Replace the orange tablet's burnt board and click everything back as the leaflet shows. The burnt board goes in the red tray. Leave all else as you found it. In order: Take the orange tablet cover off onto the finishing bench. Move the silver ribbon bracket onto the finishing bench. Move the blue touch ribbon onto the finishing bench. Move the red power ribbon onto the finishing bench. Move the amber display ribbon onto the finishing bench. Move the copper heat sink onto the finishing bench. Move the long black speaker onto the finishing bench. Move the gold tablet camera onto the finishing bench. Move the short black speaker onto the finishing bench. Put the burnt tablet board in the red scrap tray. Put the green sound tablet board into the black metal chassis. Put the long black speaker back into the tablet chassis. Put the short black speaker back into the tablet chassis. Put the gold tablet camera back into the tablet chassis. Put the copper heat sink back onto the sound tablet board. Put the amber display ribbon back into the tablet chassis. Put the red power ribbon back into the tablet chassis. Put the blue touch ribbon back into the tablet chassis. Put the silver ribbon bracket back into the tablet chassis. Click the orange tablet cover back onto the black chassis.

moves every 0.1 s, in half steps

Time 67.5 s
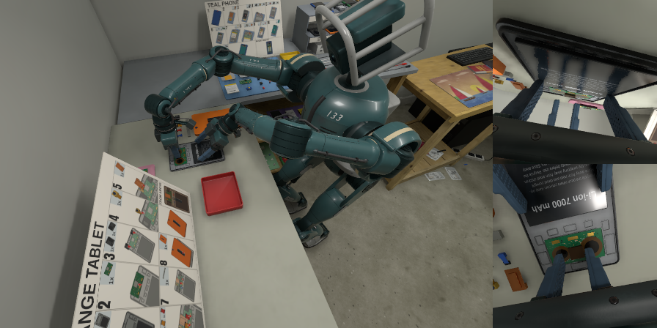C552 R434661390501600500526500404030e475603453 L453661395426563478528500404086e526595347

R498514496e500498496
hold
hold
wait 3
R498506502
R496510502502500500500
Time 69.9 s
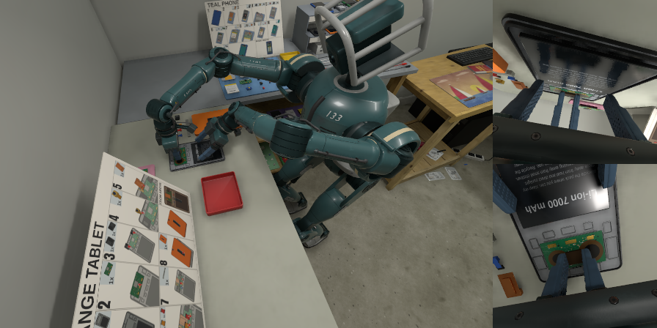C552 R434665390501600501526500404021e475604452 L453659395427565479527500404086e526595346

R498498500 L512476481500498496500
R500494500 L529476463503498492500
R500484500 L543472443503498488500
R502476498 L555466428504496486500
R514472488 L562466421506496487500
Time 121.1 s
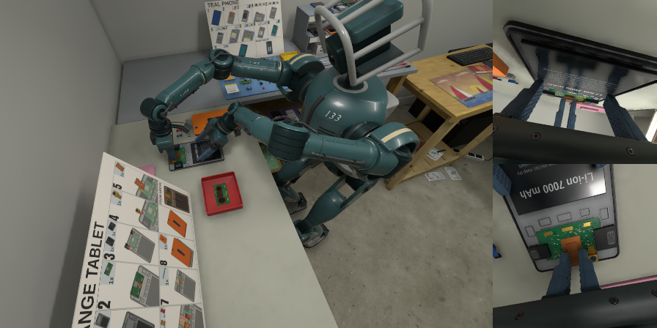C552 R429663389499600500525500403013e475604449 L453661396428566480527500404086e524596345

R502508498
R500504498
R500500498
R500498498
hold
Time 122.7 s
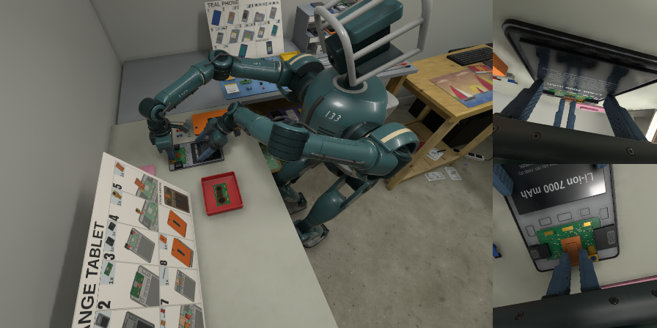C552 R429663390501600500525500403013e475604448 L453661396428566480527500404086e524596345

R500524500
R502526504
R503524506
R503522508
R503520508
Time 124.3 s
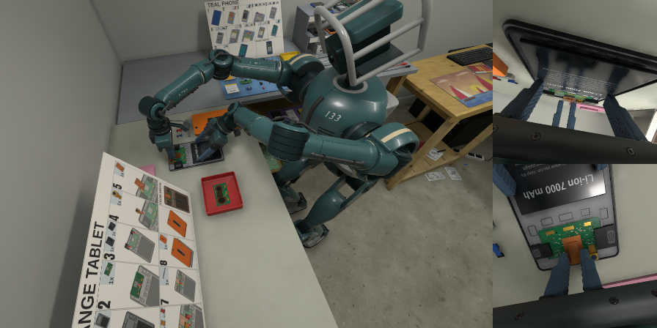C552 R429662390501600500525500403017e475604449 L453661396428566480527500404086e524596345

R498504500
R498496500
R498486504500500500507
R497484522500500498500
R498490548503502494500
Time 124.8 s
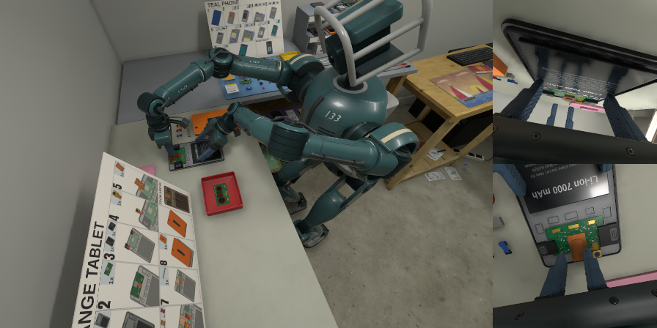C552 R429660393503600501525500403024e475603450 L453661395428566480527500404086e524596345

R495494576503504492500
R495496596501506490500
R493500606501508488500
R494504604504508486500e507502563
R494510604504506486500e509498558
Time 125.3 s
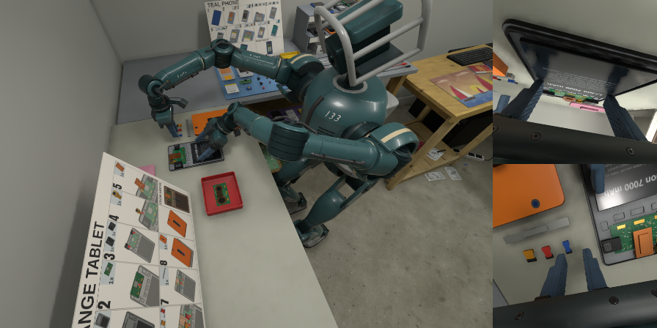C552 R428659418512599502519500402024e476603467 L452661396428566480527500404086e524596345

R494514600503506488500e509506556
R496516584503506490500
R497516562503504492500
R496516534
R497516512
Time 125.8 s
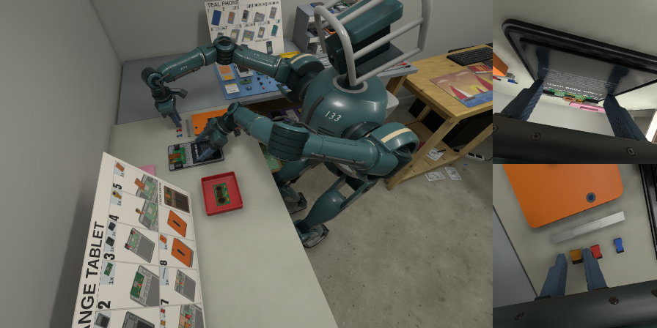C552 R427663435519598503516500401024e477605477 L452661396428566480527500404086e524596345

hold
hold
hold
R500506498500496500500
R502510498500494500500
R502512500
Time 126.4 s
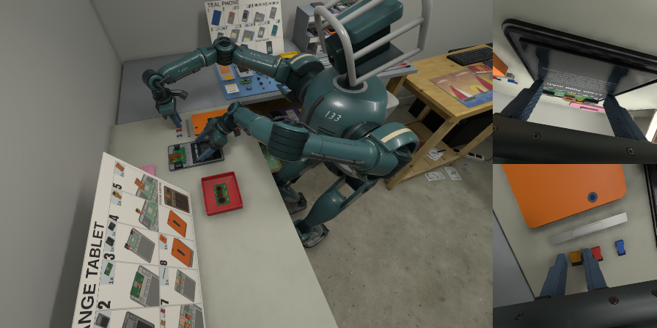C552 R427664435518598504518501402024e477606478 L452661396428566480527500404086e524596345

R500508500500498500500
R498504500
R498502500
R498502500500500500476
hold
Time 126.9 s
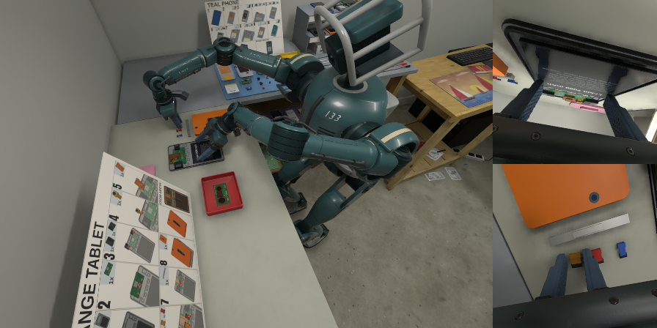C552 R427665435518598504519501402018e477606478 L452661396428566480527500404086e524596345

hold
hold
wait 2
R498494500
R500484496
R507480479500500502500
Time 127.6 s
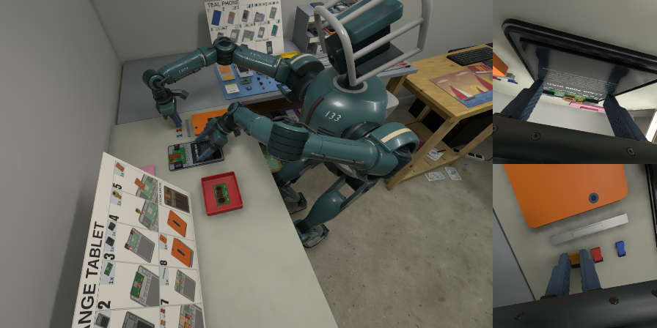C552 R427663435518598504519501402015e477605478 L452661396428566480527500404086e524596345

R513482457498498504500
R520482430497496508500
R529482413497496510500
R532488403499496512500e498476464
R532496401497496512500
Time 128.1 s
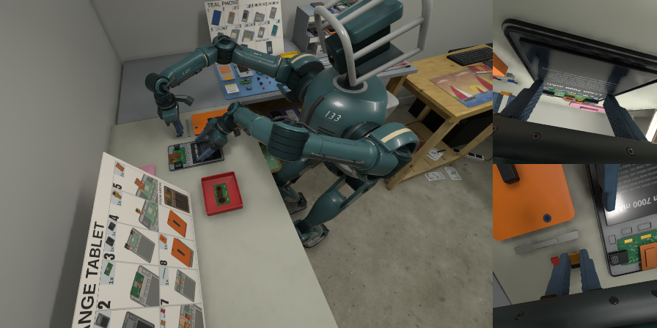C552 R434659416510599503522501402015e477601472 L452661396428566480527500404086e524596345

R532504401497494512500
R529510405497496510500
R526514420497496508500
R519516442497498506500
R508518469498498504500
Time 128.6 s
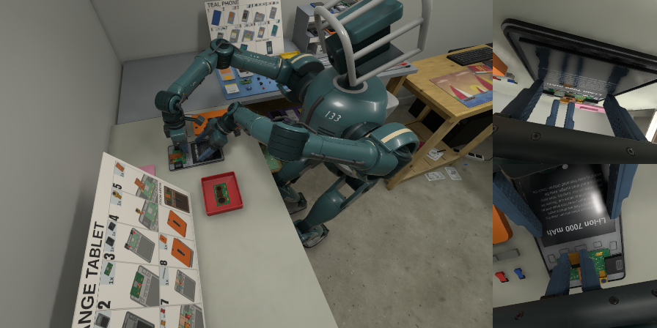C552 R442661394502600501525500403015e476600460 L452661396428566480527500404086e524596345

R501518490
R498512500
hold
R498502500
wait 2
R498504502
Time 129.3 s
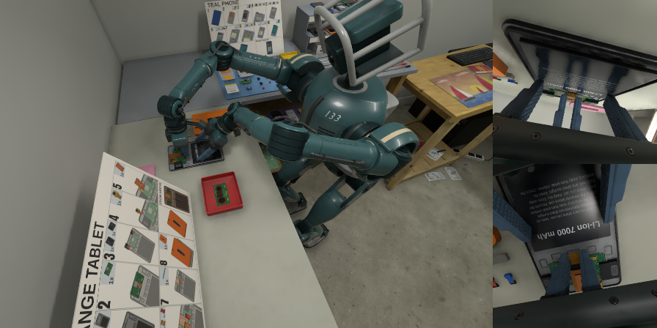C552 R442663393501600500526500403015e475601459 L452661396428566480527500404086e524596345

R500506502
R500506502
R498506502
R498510500
R498512500
R498518500
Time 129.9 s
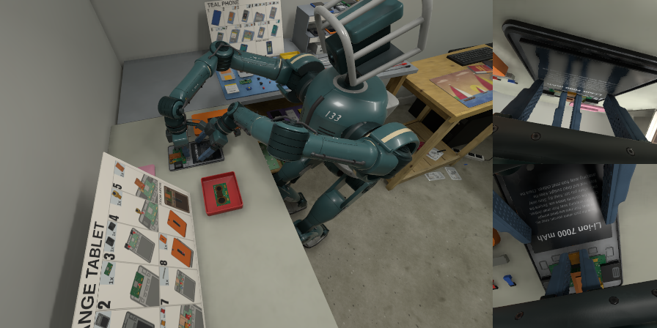C552 R442664393501600500526500403015e475602460 L453661396428566480527500404086e524596345

R500522500
R502524498
R504524497
R507522495
R507518495
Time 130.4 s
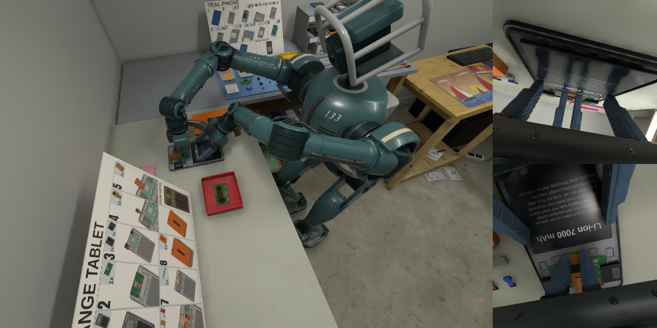C552 R442664393500600500525500403015e475602460 L453661396428566480527500404086e524596345

R504514497
R500508498
R500504500
R498500500
R498498500500500500500
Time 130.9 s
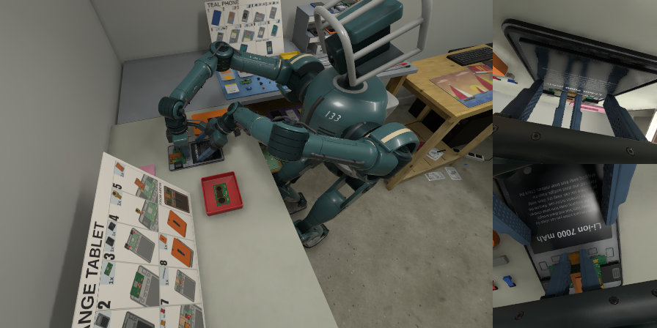C552 R442664393501600500526500403015e475602460 L452661396428566480527500404086e524596345

hold
hold
R498498500500500500510
R498498500500500500507
hold
